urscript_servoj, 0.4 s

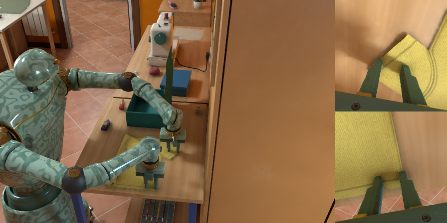R joints 97 13 -82 66 -137 111 -78, 632 -69 14, -1 1 -100, 100 9 -1, 27. L joints 110 14 -107 54 126 -99 -15, 678 164 15, 0 13 -99, -100 -9 -1, 30. Torso joints 160. Base. Camera 893 -944 1026, -17 80 -58, 98 21 0
servoj([1.6996, 0.2183, -1.4345, 1.1484, -2.3889, 1.9298, -1.3682]) # right
rq_move(193) # right
servoj([1.9128, 0.2430, -1.8703, 0.9378, 2.1993, -1.7306, -0.2676]) # left
rq_move(186) # left
set_torso([0.160])
set_base([0.000, 0.000, 0.0000])

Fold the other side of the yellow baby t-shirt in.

servoj([1.6947, 0.2220, -1.4362, 1.1588, -2.3910, 1.9276, -1.3602]) # right
rq_move(200) # right
servoj([1.9117, 0.2530, -1.8726, 0.9591, 2.1926, -1.7219, -0.2596]) # left
rq_move(195) # left
set_base([0.000, 0.000, 0.0003])
